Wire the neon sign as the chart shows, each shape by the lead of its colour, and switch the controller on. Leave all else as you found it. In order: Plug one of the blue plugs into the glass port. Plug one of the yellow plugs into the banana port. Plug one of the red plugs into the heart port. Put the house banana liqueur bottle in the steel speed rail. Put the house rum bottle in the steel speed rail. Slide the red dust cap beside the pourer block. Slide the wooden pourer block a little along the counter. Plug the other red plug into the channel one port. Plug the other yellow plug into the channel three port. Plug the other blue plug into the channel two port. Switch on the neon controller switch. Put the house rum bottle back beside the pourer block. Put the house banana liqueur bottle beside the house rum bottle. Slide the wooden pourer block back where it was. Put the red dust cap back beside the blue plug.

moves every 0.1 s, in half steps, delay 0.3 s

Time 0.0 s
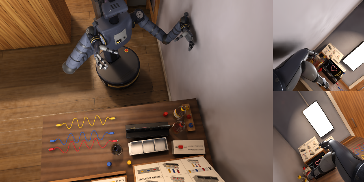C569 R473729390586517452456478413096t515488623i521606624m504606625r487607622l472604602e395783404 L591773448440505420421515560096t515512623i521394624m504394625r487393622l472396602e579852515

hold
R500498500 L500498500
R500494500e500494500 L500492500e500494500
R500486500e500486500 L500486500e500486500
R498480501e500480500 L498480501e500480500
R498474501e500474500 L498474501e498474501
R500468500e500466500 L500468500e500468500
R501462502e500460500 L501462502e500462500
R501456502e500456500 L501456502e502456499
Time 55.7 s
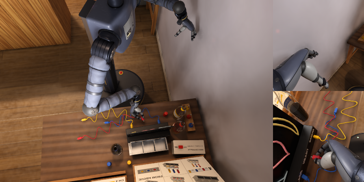C569 R521819325564554445427565479001t515535624i517558625m506545563r490542556l478541551e447751324 L592763455489598483402493519096t515512623i521394624m504394625r487393622l472396602e546753533

R500514491503508498500
R500508496502504499500
hold
hold
hold
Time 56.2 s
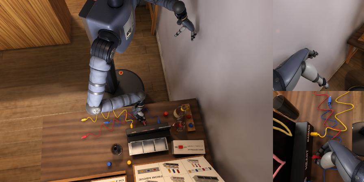C569 R524827320557556439429570498001t515535624i517558625m506545563r490542556l478541551e450754327 L592763454489598483402493519096t515512623i521394624m504394625r487393622l472396602e546753533

Rt506528487r499501500
hold
R498498501
hold
hold
hold
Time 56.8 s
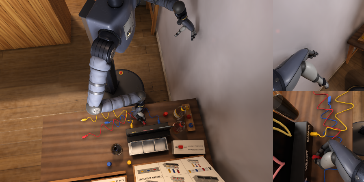C569 R524827320557556439429570498001t516535624i517558625m506545563r490543556l478541551e450754326 L592763454489598483402493519096t515512623i521394624m504394625r487393622l472396602e546753533

hold
hold
hold
R506502499497496499500
R509502495497492499500
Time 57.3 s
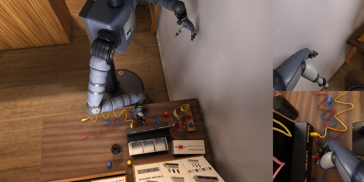C569 R524826320557556439429570498001t517535624i517558625m506545563r490543556l478541551e449754326 L592763454489598483402493519096t515512623i521394624m504394625r487393622l472396602e546753533

R507502492497494499500
R505500488t501528488i504471486
hold
hold
hold
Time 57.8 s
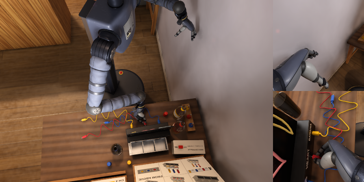C569 R525827319559554441429571494001t517535624i517558625m506545563r490543556l478541551e450754326 L592763454489598483402493519096t515512623i521394624m504394625r487393622l472396602e546753533

R503500494
R505500488
R506498483
R506498478
R509498475
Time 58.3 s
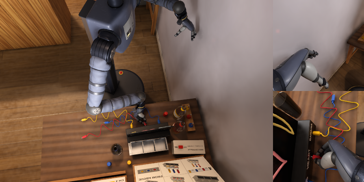C569 R525827318559555441429570494001t515536624i517558626m506545563r490543556l478541551e450753326 L592763455489598483402493519096t515512623i521394624m504394625r487393622l472396602e546753533

R512498473
Rt507527488i505470485
R510500481
hold
hold
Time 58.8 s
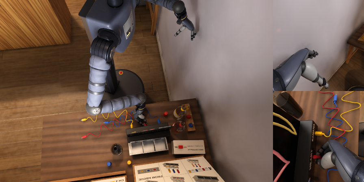C569 R526827316559555441429570495000t512537623i517559626m506545563r490543556l478541551e450752325 L592763455489598482402493519096t515512623i521394624m504394625r487393622l472396602e546753533

R503500494
R503500501t509527488
R502500503
hold
Rt505528487
